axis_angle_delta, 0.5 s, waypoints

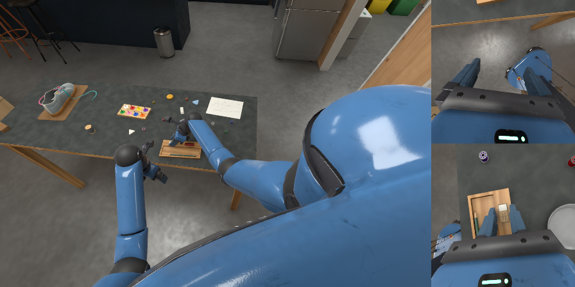R 669 -141 833, 34 46 -82, 80 -60 0, 29. L 490 9 925, 12 -12 -99, -83 -56 -3, 94. Base. Camera 90 -38 1625, 47 -30 -83, -54 -84 0

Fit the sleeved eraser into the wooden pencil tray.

right position: -1.0 -1.4 4.4; rotation: -0.14 0.99 0.02 0.1
left position: 0.0 0.0 0.0
base: 0.0 0.0 0.0
